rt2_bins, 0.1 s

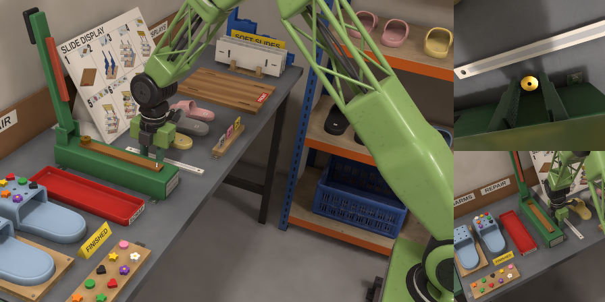R 832 -122 6, 0 0 -100, -100 2 0, 34. Camera 258 909 834, 28 -79 -54, -92 -39 10

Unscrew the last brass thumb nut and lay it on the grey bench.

0 128 128 141 129 128 103 171
